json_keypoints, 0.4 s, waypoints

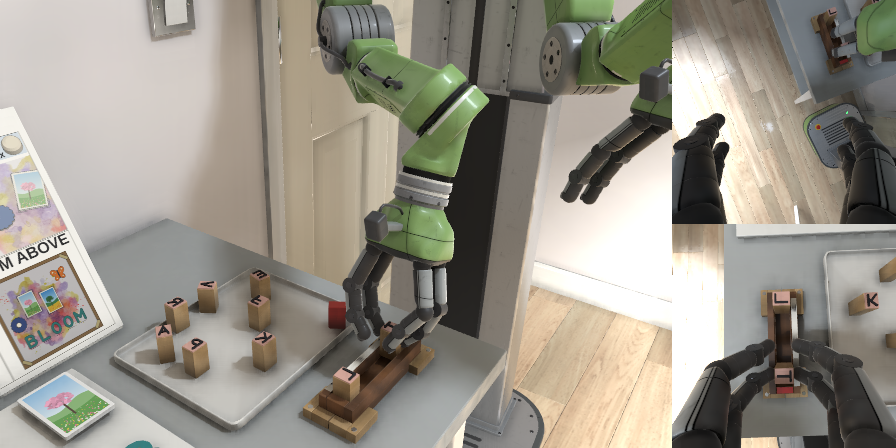R 478 101 60, 38 -5 -92, -12 -99 0, 17, tips 18 -17 147, 18 16 146, -18 17 147, -18 -17 147. L 365 324 209, 26 -14 -96, -47 -88 0, 126, tips 18 74 147, 18 -74 147, -18 -74 147, -18 74 147. Camera 1004 335 485, -78 -44 -45, -50 87 0
{"right": {"points": [432.7, 106.5, 170.5, 480.3, 119.3, 59.5, 475.9, 82.3, 59.7], "thumb": [18.4, -16.9, 146.8], "index": [18.4, 16.4, 146.3], "middle": [-18.4, 16.9, 146.6], "ring": [-18.4, -17.1, 146.7]}, "left": {"points": [333.5, 339.9, 323.5, 330.1, 259.1, 208.6, 398.9, 388.1, 208.9], "thumb": [18.4, 74.0, 146.6], "index": [18.4, -74.1, 146.5], "middle": [-18.4, -74.1, 146.5], "ring": [-18.4, 74.1, 146.5]}}

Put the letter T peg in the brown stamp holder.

{"right": {"points": [432.7, 106.4, 165.7, 479.5, 119.5, 54.4, 475.4, 82.0, 54.6], "thumb": [18.4, -17.0, 146.9], "index": [18.4, 16.8, 146.7], "middle": [-18.4, 9.1, 143.7], "ring": [-18.4, -9.0, 144.6]}, "left": {"points": [333.0, 338.9, 324.0, 329.7, 258.2, 209.0, 398.4, 387.1, 209.4]}}
